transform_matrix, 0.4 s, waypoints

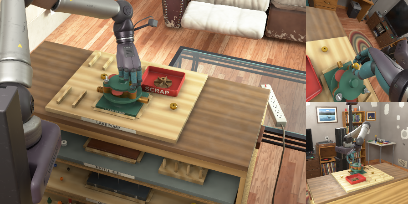R 472 -273 134, 9 2 -100, -93 -35 -9, 19, tips 15 30 124, 24 63 125, 7 65 125, -10 43 56, -22 41 51. Camera -941 -431 1107, 80 5 -60, 9 -100 3
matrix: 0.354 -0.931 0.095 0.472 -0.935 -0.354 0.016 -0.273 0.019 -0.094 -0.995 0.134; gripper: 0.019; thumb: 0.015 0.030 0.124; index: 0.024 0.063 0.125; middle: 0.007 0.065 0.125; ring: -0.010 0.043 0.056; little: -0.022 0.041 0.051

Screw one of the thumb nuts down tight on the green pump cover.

matrix: -0.501 -0.862 0.075 0.470 -0.866 0.499 -0.044 -0.272 0.001 -0.087 -0.996 0.133; gripper: 0.005; thumb: 0.015 0.032 0.124; index: 0.024 0.062 0.125; middle: 0.007 0.064 0.125; ring: -0.010 0.042 0.056; little: -0.021 0.040 0.052
